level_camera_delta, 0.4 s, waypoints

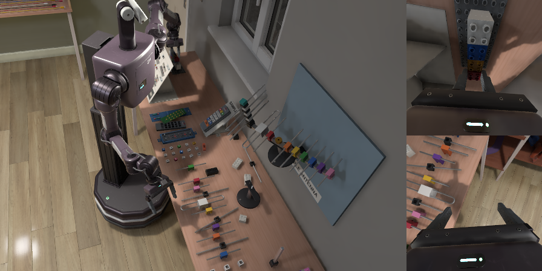R -56 1339 823, 34 88 -34, -71 0 -71, 110. L -67 1357 1998, 17 90 -40, 93 0 38, 30. Base. Camera 1448, 6 73 68, 100 -9 0

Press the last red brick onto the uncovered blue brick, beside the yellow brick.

R500500500501499501500 L500510498500501500490 B500500500
